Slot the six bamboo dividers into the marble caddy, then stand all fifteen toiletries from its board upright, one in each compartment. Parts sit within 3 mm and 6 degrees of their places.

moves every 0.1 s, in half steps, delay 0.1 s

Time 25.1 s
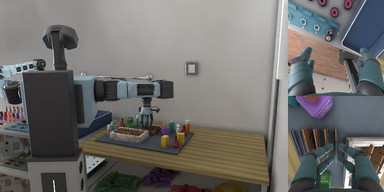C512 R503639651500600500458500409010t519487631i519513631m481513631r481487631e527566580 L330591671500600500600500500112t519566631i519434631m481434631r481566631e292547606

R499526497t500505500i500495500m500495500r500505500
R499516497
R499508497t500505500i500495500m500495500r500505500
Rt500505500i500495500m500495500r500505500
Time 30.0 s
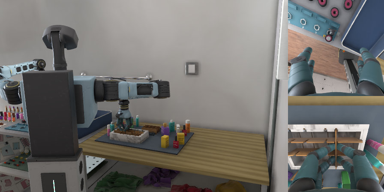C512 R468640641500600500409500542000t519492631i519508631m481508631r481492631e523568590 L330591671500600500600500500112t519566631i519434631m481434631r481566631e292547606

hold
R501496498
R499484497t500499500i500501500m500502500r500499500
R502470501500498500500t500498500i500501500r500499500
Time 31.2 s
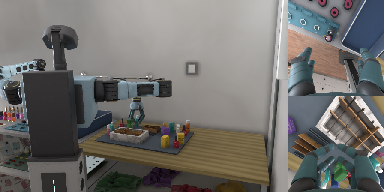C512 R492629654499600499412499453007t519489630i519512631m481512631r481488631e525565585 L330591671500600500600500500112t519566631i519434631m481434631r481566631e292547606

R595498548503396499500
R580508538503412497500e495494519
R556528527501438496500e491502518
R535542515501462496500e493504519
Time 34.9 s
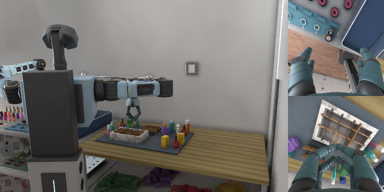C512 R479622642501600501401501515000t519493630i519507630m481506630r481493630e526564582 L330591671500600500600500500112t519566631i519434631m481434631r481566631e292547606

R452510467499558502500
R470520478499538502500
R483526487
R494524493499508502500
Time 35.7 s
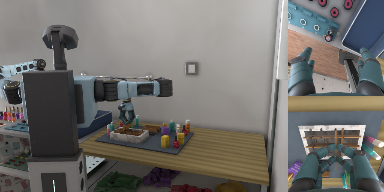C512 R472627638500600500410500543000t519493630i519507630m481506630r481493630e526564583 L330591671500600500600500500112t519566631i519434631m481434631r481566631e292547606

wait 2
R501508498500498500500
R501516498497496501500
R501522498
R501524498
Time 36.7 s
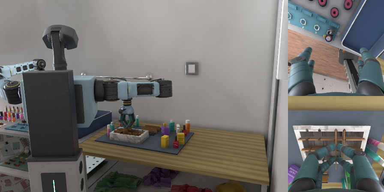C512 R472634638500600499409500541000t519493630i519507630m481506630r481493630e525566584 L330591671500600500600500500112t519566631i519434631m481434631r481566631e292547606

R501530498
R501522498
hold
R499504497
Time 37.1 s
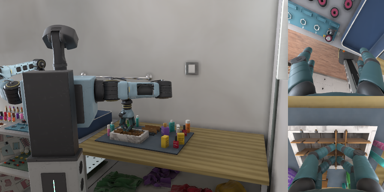C512 R472639638500600499409500541000t519493630i519507630m481506630r481493630e525567585 L330591671500600500600500500112t519566631i519434631m481434631r481566631e292547606

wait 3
Rt500507497i500487494m500487494r500513493
R501498498t500502499i500496498m500496498r500505498
Rt500499500i500501500m500501500r500499500
Rt500498500i500502500m500502500r500498500
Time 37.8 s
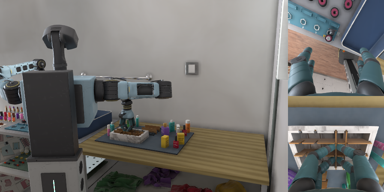C512 R472639638500600499409500541000t519493630i519507630m481507630r481493630e525567585 L330591671500600500600500500112t519566631i519434631m481434631r481566631e292547606

Rr500498500
R499496497
R499486497
R501472498500498500500
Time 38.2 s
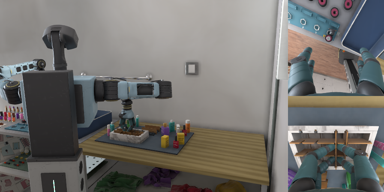C512 R472639638500600499409500541003t519491630i519509630m481509630r481490631e525567585 L330591671500600500600500500112t519566631i519434631m481434631r481566631e292547606

R513464505502484501500
R529462515502464501500t500499500i500501500m500501500r500499500
R550468527500432500500
R569476539501406498500
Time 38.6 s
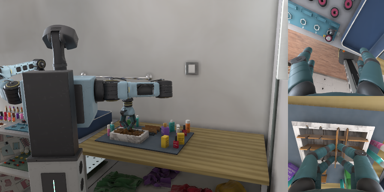C512 R475633639499600500404499528004t519490630i519510631m481509630r481489631e526565582 L330591671500600500600500500112t519566631i519434631m481434631r481566631e292547606

R582484548501388498500t500499500i500500499m500502500r500499500
R592494550501380498500
R596500551503380499500i500484495
R591502547503384499500m500501500
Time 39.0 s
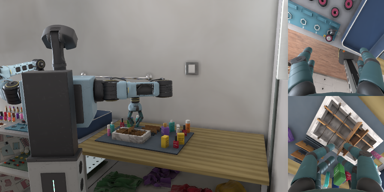C512 R489630648500600499408499461012t519489630i519517632m481511630r481489631e526565582 L329591671500600500600500500112t519566631i519434631m481434631r481566631e292547606

R576504541503398499500t500499500i500497499m500501500r500499500e498498512
R560508533503414499500t500498501i500501501m500501500e496494516
R540518524503440499500m500501501e495500513
R527528514501462498500i500502501r500499500e495506513
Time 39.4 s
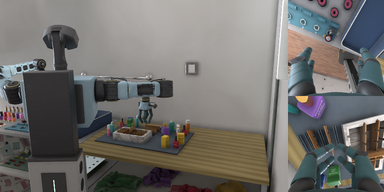C512 R503631655499600500447499415008t519488631i519511630m481512630r481488631e526565583 L330591671500600500600500500112t519566631i519434631m481434631r481566631e292547606

R513530505501480498500e496508511
R506524500m500501500
R501516498
R499508497
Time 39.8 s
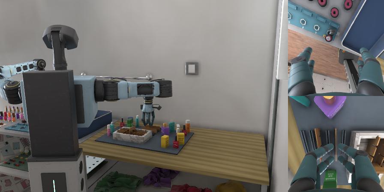C512 R505637657500600500458499409009t519487631i519513631m481513631r481487631e525566584 L330591671500600500600500500112t519566631i519434631m481434631r481566631e292547606

hold
hold
hold
R498512499
R498526499
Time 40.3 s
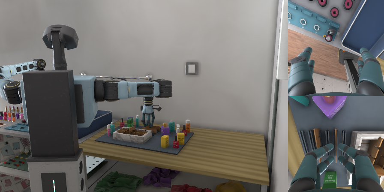C512 R505637657500600500458500409009t519487631i519513631m481513631r481487631e525566584 L330591671500600500600500500112t519566631i519434631m481434631r481566631e292547606

R501530498
R501526498t500505500i500496500m500495500r500504500
R499516497
Rt500505500i500496500m500495500r500504500
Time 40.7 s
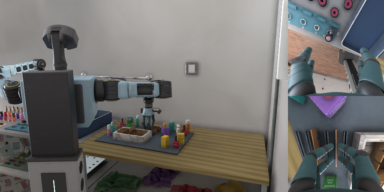C512 R505642657500600500458500409008t519488631i519512631m481512631r481488631e525567585 L330591671500600500600500500112t519566631i519434631m481434631r481566631e292547606

R499502497t500505500i500496500m500495500r500504500
Rt500501500i500496500m500495500r500504500
Ri500501500m500499500r500502500
Rt500506497i500493497m500492496r500506497
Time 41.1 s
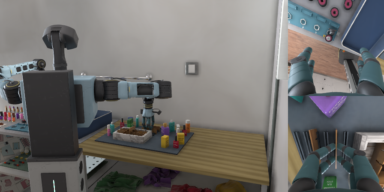C512 R505643657500600500458500409000t519492632i519509631m481508632r481492631e525567586 L330591671500600500600500500112t519566631i519434631m481434631r481566631e292547606

Rt500511495i500486493m500486492r500513493
R499498497t500514493i500481490m500480489r500518490
R499486497
R499470497500504500500t500512494
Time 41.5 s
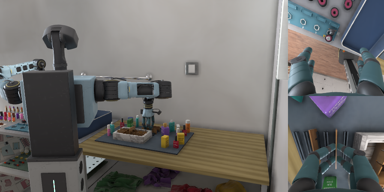C512 R505643657500600500458500409000t519494631i519507631m481507631r481493630e525567585 L330591671500600500600500500112t519566631i519434631m481434631r481566631e292547606

R493452491500514500500
R485440484500530500500
R470440467500560500500
R456444453500586500500
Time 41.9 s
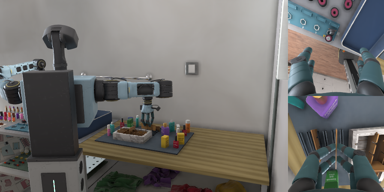C512 R504635655500600500447500415000t519494631i519507631m481507631r481493630e525566583 L330591671500600500600500500112t519566631i519434631m481434631r481566631e292547606

R445452443500608500500
R440458439499618502500
R438466436499622502500
R440472437497620501500
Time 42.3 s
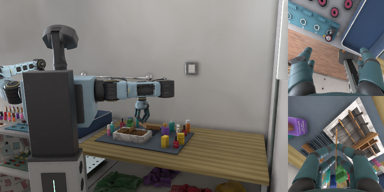C512 R493626644500600501403501474000t519494631i519507631m481507631r481493630e528564576 L330591671500600500600500500112t519566631i519434631m481434631r481566631e292547606

R446480444497608501500
R454486451497592501500
R467502464499568502500
R477516476499546502500
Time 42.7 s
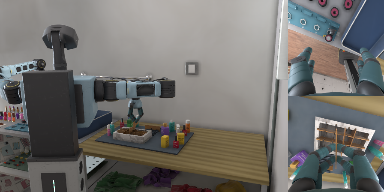C512 R484623635501600500405500533000t519494631i519507631m481507631r481493630e528563573 L330591671500600500600500500112t519566631i519434631m481434631r481566631e292547606

R488524487499524502500
R494522493
R499514497
R501508498
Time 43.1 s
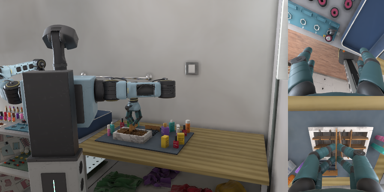C512 R483627634500600500409500543000t519494631i519507631m481507631r481493630e528564573 L330591671500600500600500500112t519566631i519434631m481434631r481566631e292547606

hold
hold
R499500497
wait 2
R511498498
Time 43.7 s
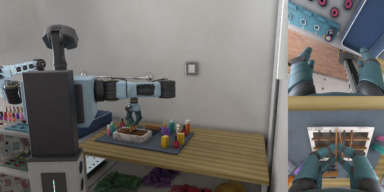C512 R483628634500600500409500542000t519494631i519507631m481507631r481493630e528564573 L330591671500600500600500500112t519566631i519434631m481434631r481566631e292547606

R522498498
R527500497500502500500
R524500498
hold
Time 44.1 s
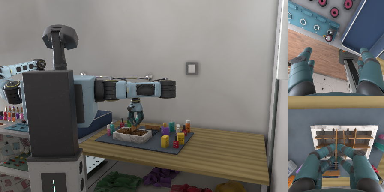C512 R486628634500600500410500543000t519494631i519507631m481507631r481493630e528563571 L330591671500600500600500500112t519566631i519434631m481434631r481566631e292547606

R507498498
hold
hold
hold
R501506498502498501500
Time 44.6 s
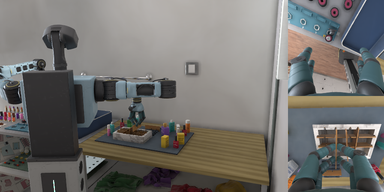C512 R488628634500600500410500543000t519494631i519507631m481507631r481493630e529563569 L330591671500600500600500500112t519566631i519434631m481434631r481566631e292547606

R503516499502496501500
R503522497
R501524498
R501524498
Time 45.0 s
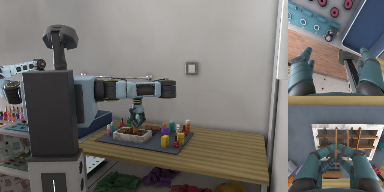C512 R488631634499600500409499541000t519494631i519507631m481507631r481493630e529564569 L330591671500600500600500500112t519566631i519434631m481434631r481566631e292547606

R499526497
R499530497
R499536497
R501532498
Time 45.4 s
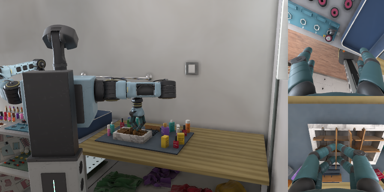C512 R488636634499600500409499541000t519494631i519507631m481507631r481493630e529564570 L330591671500600500600500500112t519566631i519434631m481434631r481566631e292547606

R501522498
R501512498
hold
hold
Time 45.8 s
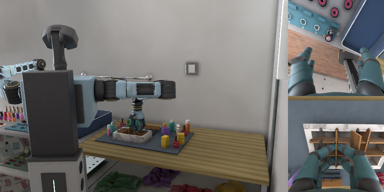C512 R488640634499600501409499541000t519494630i519507631m481507631r481493630e528565571 L330591671500600500600500500112t519566631i519434631m481434631r481566631e292547606

hold
R499500497t500509496i500486493m500485492r500513494
R499498497t500503499i500495498m500495498r500504498
Rt500499500i500501500m500501500r500499500
Rt500497500i500503500m500503500r500497500
Rt500497500i500503500m500503500r500497500
R501496498
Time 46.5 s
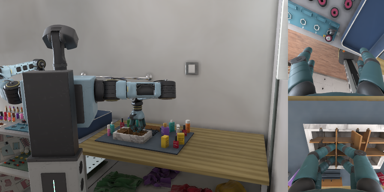C512 R488640634499600501409499541002t519492631i519510631m481509631r481491631e528565571 L330591671500600500600500500112t519566631i519434631m481434631r481566631e292547606

R501484498r500499500
R502470501499496502500t500498500m500502500
R507458511500484500500r500499500
R516456525500466500500t500497500i500501500m500502500r500498500
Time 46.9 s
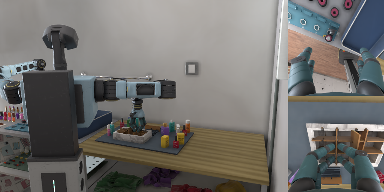C512 R489635634499600500408499538006t519489631i519511631m481512631r481489631e529564570 L330591671500600500600500500112t519566631i519434631m481434631r481566631e292547606

R532464551500436500500t500498500
R546478571500408500500i500501500
R556490585501390498500i500501500
R559494593501380498500
